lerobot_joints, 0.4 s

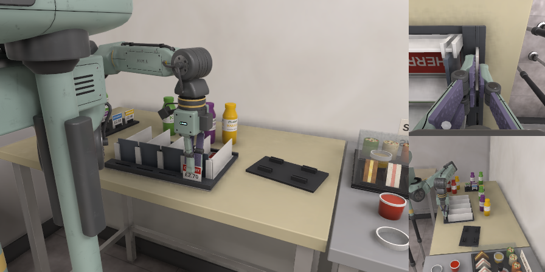R joints -44 106 65 143 -119 -91 -15, 446 -142 906, 0 1 -100, -100 -4 0, 3. Torso joints 593. Base. Camera -177 -479 1241, 84 41 -34, 44 -90 1
{"j1.pos": -44.1, "j2.pos": 106.5, "j3.pos": 65.4, "j4.pos": 142.6, "j5.pos": -119.3, "j6.pos": -91.3, "j7.pos": -14.8, "grip.pos": 3, "t1.pos": 593.3, "forward.pos": 0.0, "left.pos": 0.0, "turn_left.pos": 0.0}

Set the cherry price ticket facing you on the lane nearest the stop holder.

{"j1.pos": -44.1, "j2.pos": 106.4, "j3.pos": 65.6, "j4.pos": 142.7, "j5.pos": -119.1, "j6.pos": -91.2, "j7.pos": -14.8, "grip.pos": 15, "t1.pos": 593.3, "forward.pos": 0.0, "left.pos": 0.0, "turn_left.pos": 0.0}
